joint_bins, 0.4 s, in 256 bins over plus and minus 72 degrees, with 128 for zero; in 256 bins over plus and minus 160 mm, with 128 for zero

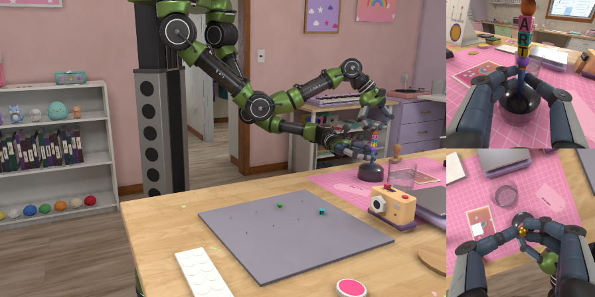R joints -20 41 76 -17 -73 163, 752 -74 177, 19 -40 -89, -90 -44 0, 7, tips 0 -12 129, 12 12 130, -12 13 130. L joints -15 21 65 86 -50 5, 741 -71 81, 90 -42 -14, -43 -90 0, 7, tips 0 14 145, 12 -11 146, -12 -10 146. Torso joints 551. Base. Camera 635 -1369 467, -31 91 -28, 95 32 -2

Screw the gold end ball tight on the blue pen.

128 128 128 128 128 128 10 128 127 129 128 128 129 128 128 128 128 128 128 128 128 128 0 128 128 128 128 128 128 128 128 128 128 128 128 128
